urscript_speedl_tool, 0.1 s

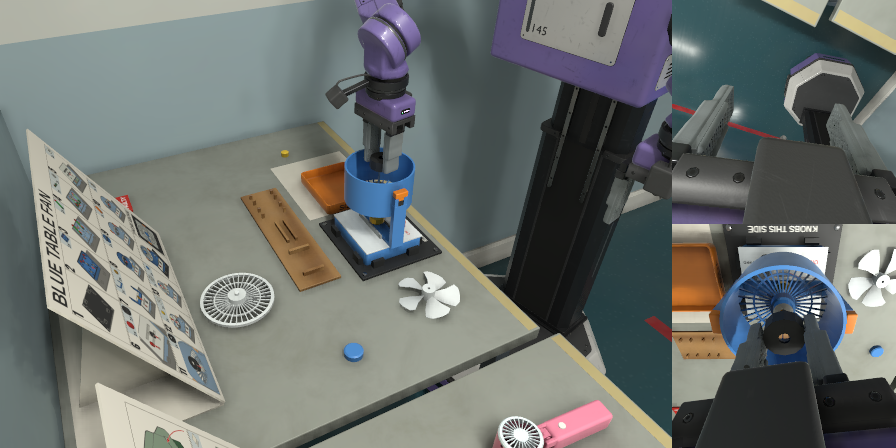R 78 488 815, 0 100 0, 60 0 -80, 39. L 425 461 583, 0 100 0, -64 0 77, 94. Base. Camera 668, 0 61 79, 100 0 0

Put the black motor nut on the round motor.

speedl(in_tool([-0.006, -0.009, 0.091, 0.01, 0.06, 0.04]), a=5) # right
rq_move(178) # right
speedl(in_tool([0.000, 0.000, 0.000, 0.00, 0.00, 0.00]), a=5) # left
rq_move(0) # left
set_base([0.000, 0.000, 0.00])
